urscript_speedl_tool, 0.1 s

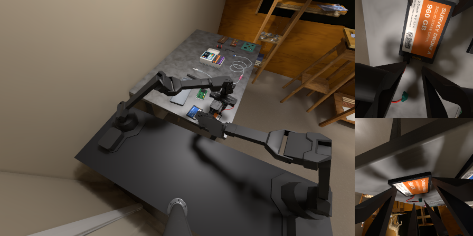R 204 622 372, 41 77 49, -80 4 60, 62. L 266 605 449, 8 99 -8, -78 11 62, 28. Camera 1492, 0 85 53, 100 0 0

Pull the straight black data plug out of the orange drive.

speedl(in_tool([0.000, 0.000, 0.000, 0.00, 0.00, 0.00]), a=5) # right
rq_move(17) # right
speedl(in_tool([0.000, 0.000, 0.003, 0.00, 0.00, 0.00]), a=5) # left
rq_move(146) # left
